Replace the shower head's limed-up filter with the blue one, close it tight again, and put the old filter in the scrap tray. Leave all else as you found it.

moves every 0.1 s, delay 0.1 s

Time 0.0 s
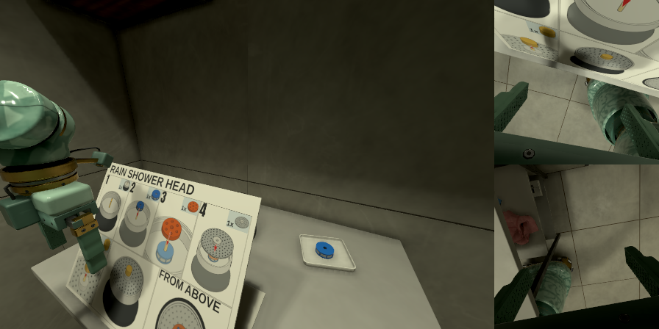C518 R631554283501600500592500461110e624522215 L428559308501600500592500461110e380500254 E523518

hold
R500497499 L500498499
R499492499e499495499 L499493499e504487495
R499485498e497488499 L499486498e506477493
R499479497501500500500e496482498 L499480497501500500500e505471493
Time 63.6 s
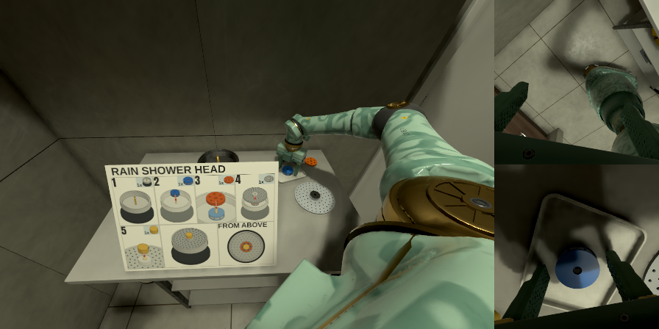C542 R544636390500600500580500440068e582549338 L382552219500600501575499566110e414484156 E459542

R500499500500500500464
hold
hold
hold
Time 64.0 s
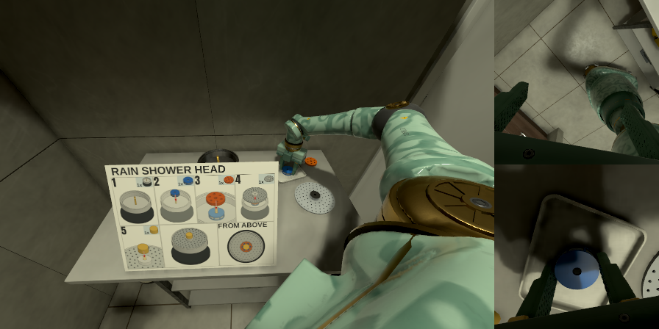C542 R544636391500600500580500440046e582549338 L382552219500600501575499566110e414484156 E459542

R500499499
R500495499
R501491500
R501487500
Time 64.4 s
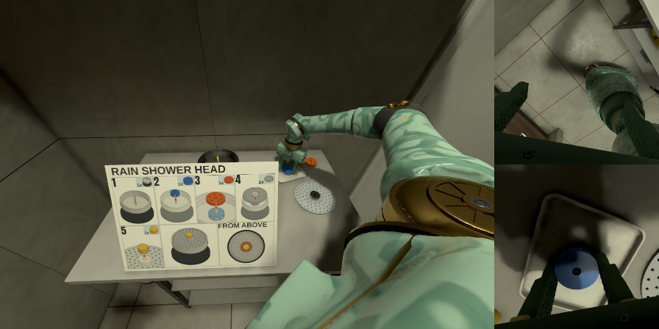C542 R544634391500600500580500440046e583548338 L382552219500600501575499566110e414484156 E459542

R499484499
R494477498
R488470498e501489500
R476466496e495487503
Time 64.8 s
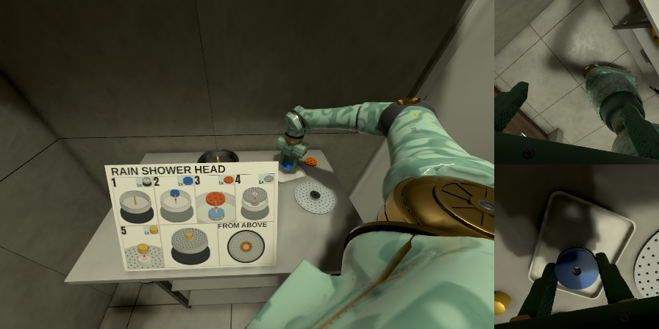C542 R542627390500600500580500440046e585546337 L382552219500600501575499566110e414484156 E459542

R464465493
R456469492
R452473492
R449477492500500500500
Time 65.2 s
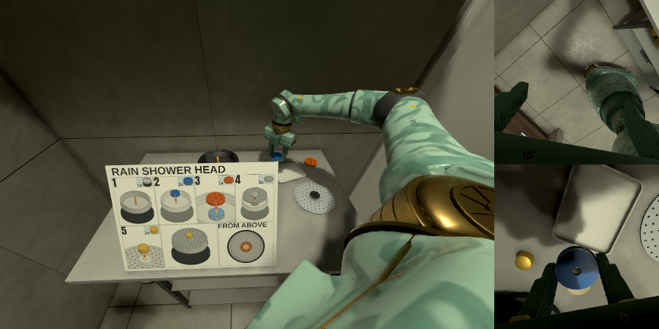C542 R526614388500600500580500440046e580542340 L382553219500600501575499566110e414484156 E459542

R448479492
R447482491
R448484491
R447486491
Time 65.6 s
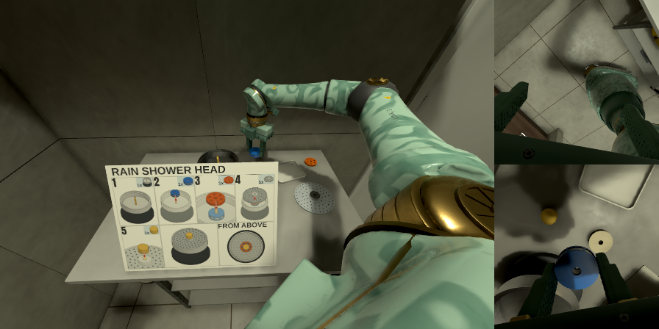C542 R504605384500600500580500440046e567539345 L382553219500600501575499566110e414484156 E459542

R446488491
R446491491
R448494491
R458500493
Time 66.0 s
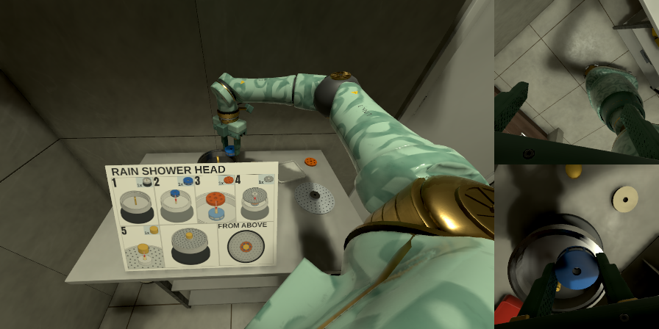C542 R478601380500600500580499440046e543537348 L382553219500600501575499566110e414484156 E459542

R471505495
R486504497
R496502499
hold
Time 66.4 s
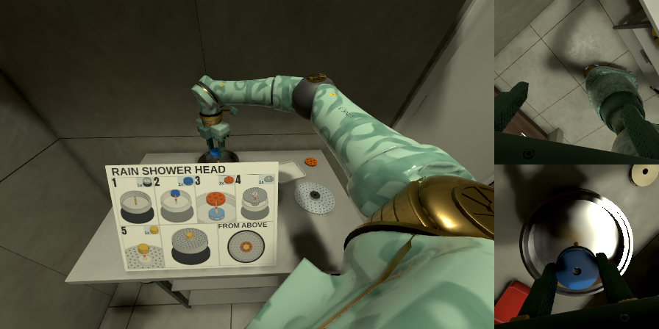C542 R470602378500600500580500440046e536538348 L382553219500600501575499566110e414484156 E459542

hold
R501500500
R501502501
R501504501
R500506500
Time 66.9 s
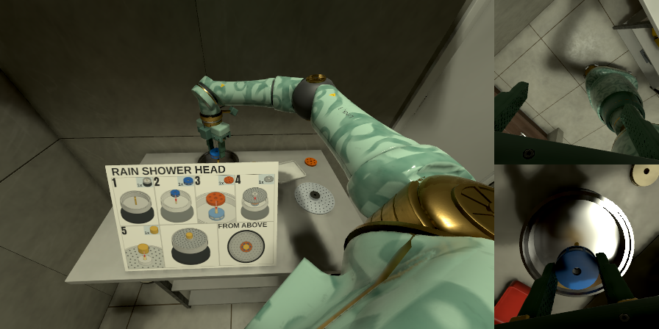C542 R471603379500600500580500440046e536538348 L382553219500600501575499566110e414484156 E459542

R500509499
R500511499
R500512500
R500511500
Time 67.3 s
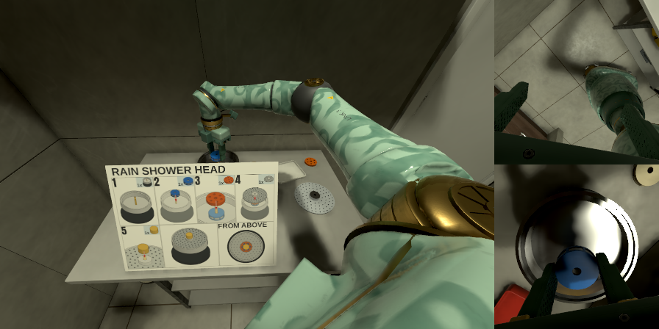C542 R470607379500600500580500440046e535540348 L382553219500600501575499566110e414484156 E459542

R501507500
hold
hold
hold
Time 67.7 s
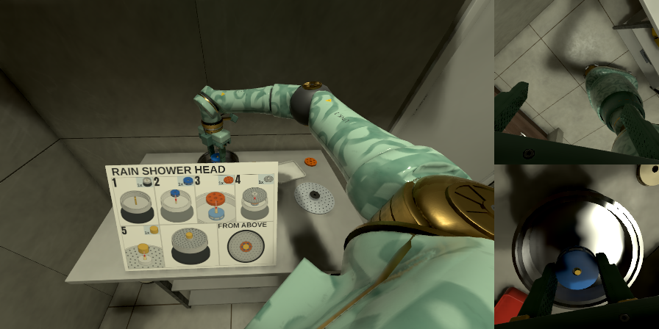C542 R470609379500600500580500440046e535541348 L382553219500600501575499566110e414484156 E459542

R500501500
R501498500
hold
R502499499
R501502499
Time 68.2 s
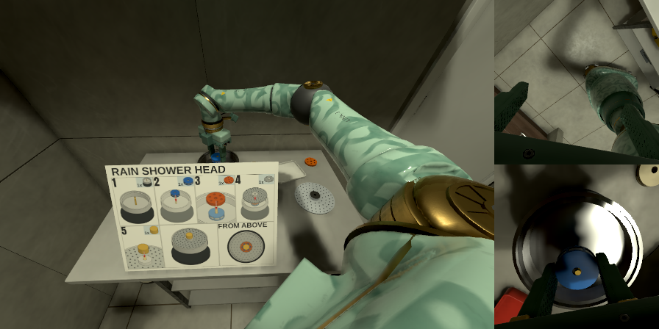C542 R471609379500600500580500440046e535541348 L382553219500600501575499566110e414484156 E459542

R501504499
hold
hold
R500499500
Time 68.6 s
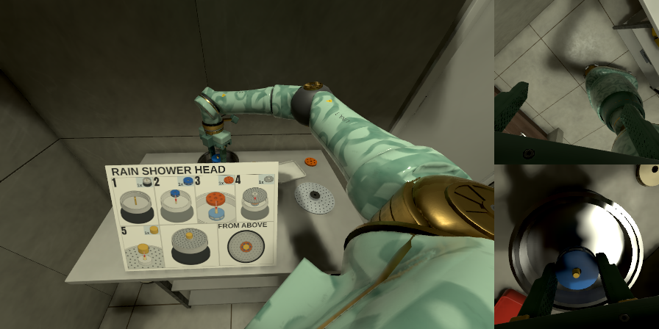C542 R471610379500600500580500440046e536542348 L382553219500600501575499566110e414484156 E459542

hold
R500501500
R500507500
R500514500
R500517500
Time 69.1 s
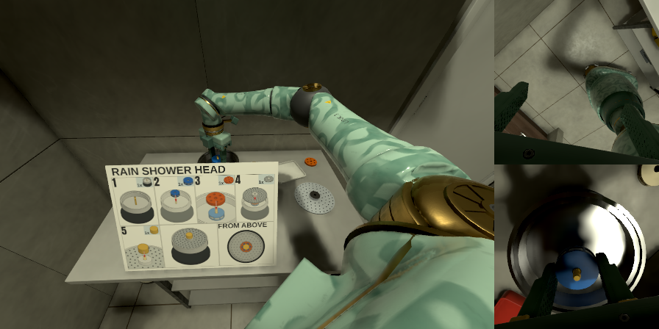C542 R471612379500600500580500440046e535542348 L382553219500600501575499566110e414484156 E459542

R500517500
R501512500501500500500
R501507499501500500522
R500503499
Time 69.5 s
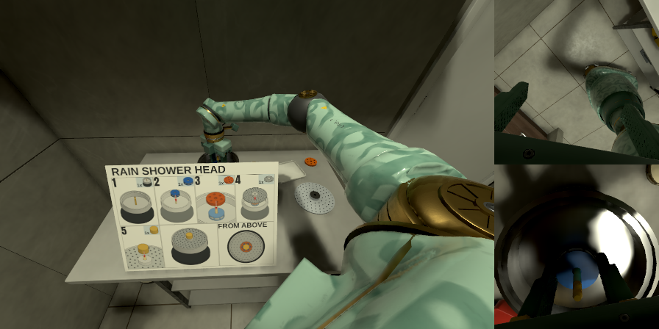C542 R471619379500600500580500440051e535546347 L382553219500600501575499566110e414484156 E459542

R500501500
hold
R501498500
R501494500
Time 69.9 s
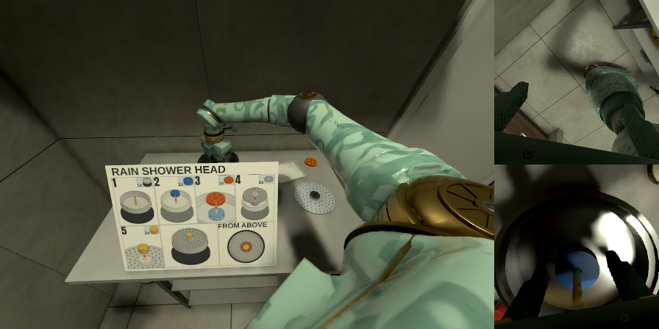C542 R471619379500600500580500440068e534546347 L382553219500600501575499566110e414484156 E459542

R500488500
R500483499
R501479499
R501475499
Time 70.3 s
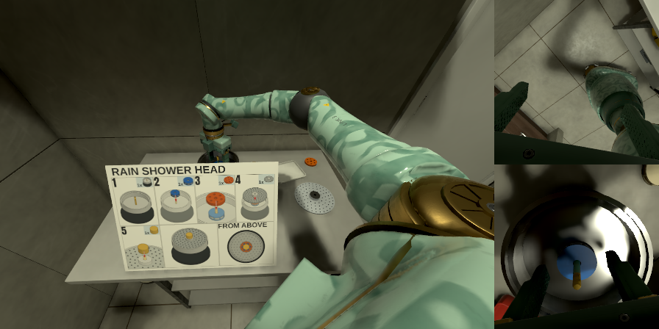C542 R471614379500600501580501440068e535544348 L382553219500600501575499566110e414484156 E459542

R502474500
R511477503
R523482506
R538488510
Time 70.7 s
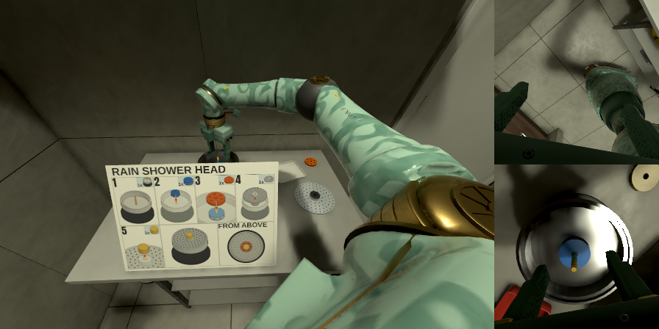C542 R474604380500600501580501440068e538539348 L382553219500600501575499566110e414484156 E459542

R549492512
R553496514
R554498514499500500508
R554500514
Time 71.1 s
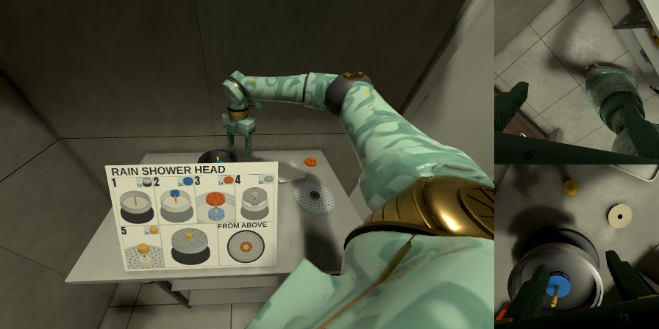C542 R494601385500600501580501440070e554536348 L382553219500600501575499566110e414484156 E459542

R553501514
R553502514
R554504515
R554506515
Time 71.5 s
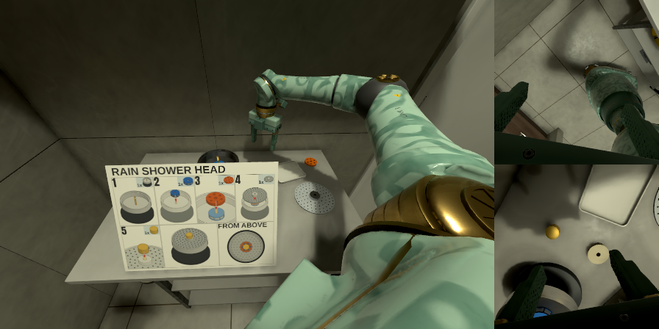C542 R517601391500600500580500440076e570537344 L382553219500600501575499566110e414484156 E459542

R553507515
R553509514
R552511514
R552513514
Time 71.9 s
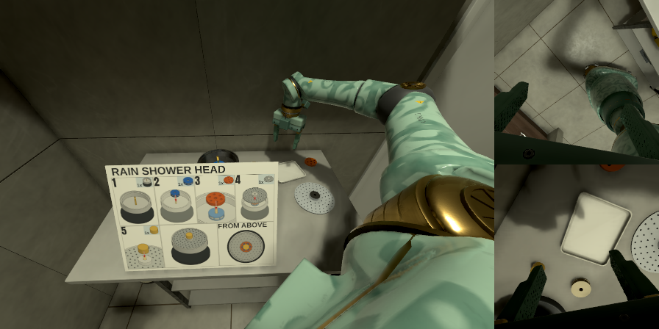C542 R540605398500600500580500440076e581539340 L382553219500600501575499566110e414484156 E459542

R551516514500500500500
R550520514
R547524513
R542530512
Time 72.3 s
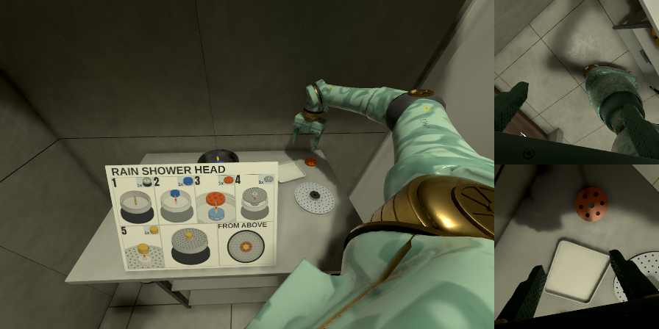C542 R562612404500600500580500440076e586542337 L382553219500600501575499566110e414484156 E459542

R536535510
R523534507
R511529504501501500500
R503516501
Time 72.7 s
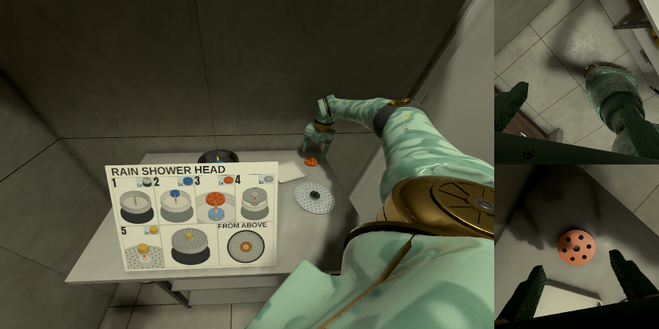C542 R575628407500600500580500440076e581549339 L382553219500600501575499566110e414484156 E459542

R500505500
hold
hold
hold
hold
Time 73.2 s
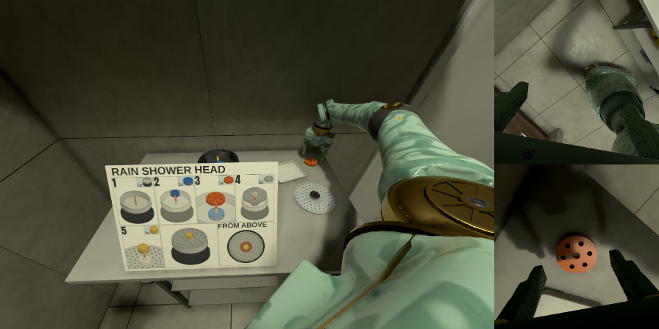C542 R575629407500600500579500439076e581549339 L382553219500600501575499566110e414484156 E459542

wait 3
R499507500500499500500
R499513500
R500516500
R500516500
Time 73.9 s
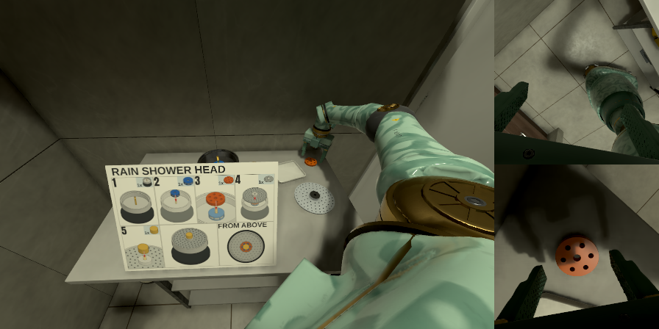C542 R575633407500600500580500440076e579552340 L382553219500600501575499566110e414484156 E459542

R500512500
R500508500
hold
hold
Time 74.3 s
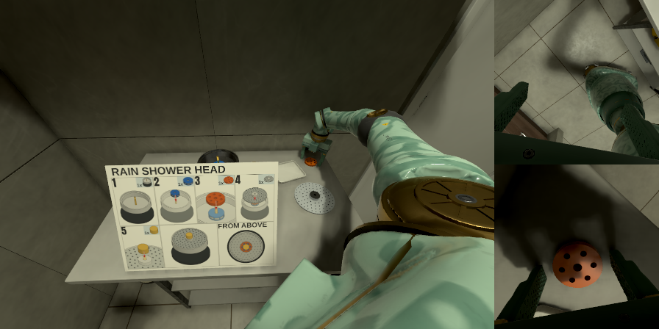C542 R575638407500600500580500440076e577554340 L382553219500600501575499566110e414484156 E459542

hold
R500500499500500500466
hold
hold
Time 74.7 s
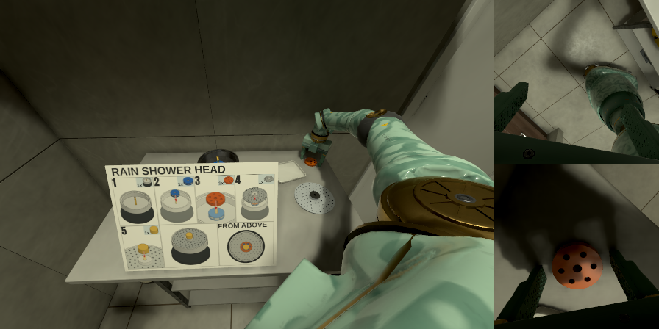C542 R575638407500600500580500440061e577554340 L382553219500600501575499566110e414484156 E459542

hold
R500496500
R500491500
R498483499
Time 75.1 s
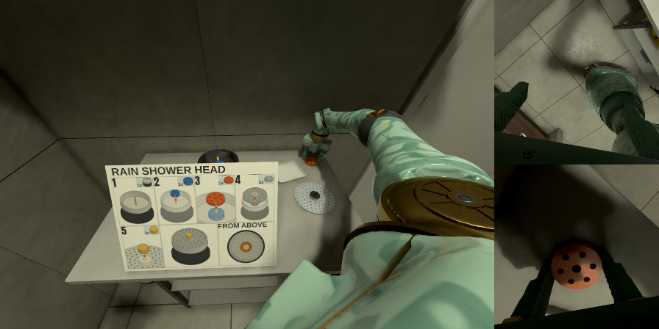C542 R575637407500600500580500440055e577554340 L382553219500600501575499566110e414484156 E459542

R493474497
R481469494
R469468490
R459470488499500500500e506483498
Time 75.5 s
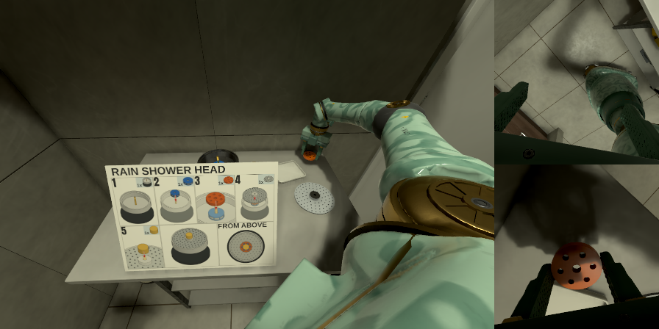C542 R569626406500600501580500440055e582548339 L382553219500600501575499566110e414484156 E459542

R455473487
R451477486
R451480486
R450482486
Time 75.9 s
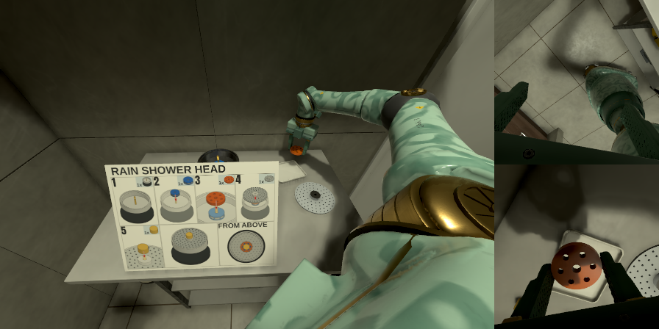C542 R550615400500600500580500440055e584542338 L382552219500600501575499566110e414484156 E459542

R450484486
R449485486
R448485485500500500500
R449487485
